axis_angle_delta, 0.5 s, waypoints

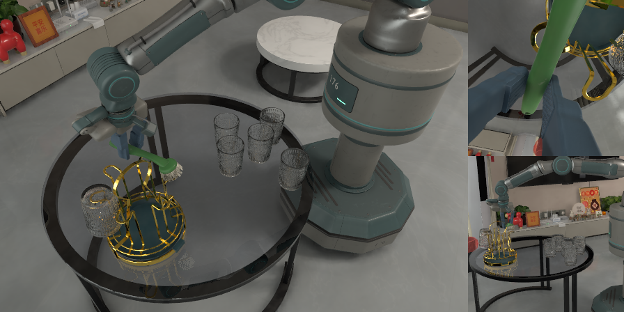R 804 69 189, 8 -21 -97, 84 54 -5, 23. Camera 770 727 789, -25 -66 -71, -94 34 1

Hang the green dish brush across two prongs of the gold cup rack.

position: 0.2 0.1 -1.1; rotation: -0.12 -0.96 -0.26 0.3; gripper: 0.0
